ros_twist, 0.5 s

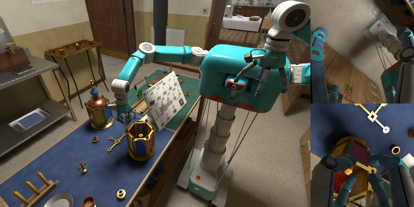R 528 -480 1039, -2 -3 -100, -99 12 1, 30, tips 0 -21 123, 22 0 123, 0 22 123, -22 0 123. L 415 67 1359, 0 0 -100, 0 -100 0, 126, tips 0 73 123, 73 0 123, 0 -73 123, -73 0 123. Base. Camera 1017 -3 1645, -69 -40 -60, -50 87 -1

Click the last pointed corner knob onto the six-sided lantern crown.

right_twist: {linear: {x: -0.168, y: -0.162, z: 0.006}, angular: {x: -0.12, y: 0.09, z: 0.38}}
right_gripper: {position: 0.030}
right_thumb: {thumb_x: 0.000, thumb_y: 0.000, thumb_z: 0.000}
right_index: {index_x: 0.000, index_y: 0.000, index_z: 0.000}
right_middle: {middle_x: 0.000, middle_y: 0.000, middle_z: 0.000}
right_ring: {ring_x: 0.000, ring_y: 0.000, ring_z: 0.000}
left_twist: {linear: {x: 0.000, y: 0.000, z: 0.000}, angular: {x: 0.00, y: 0.00, z: 0.00}}
left_gripper: {position: 0.126}
left_thumb: {thumb_x: 0.000, thumb_y: 0.000, thumb_z: 0.000}
left_index: {index_x: 0.000, index_y: 0.000, index_z: 0.000}
left_middle: {middle_x: 0.000, middle_y: 0.000, middle_z: 0.000}
left_ring: {ring_x: 0.000, ring_y: 0.000, ring_z: 0.000}
cmd_vel: {linear: {x: 0.000, y: 0.000}, angular: {z: 0.000}}
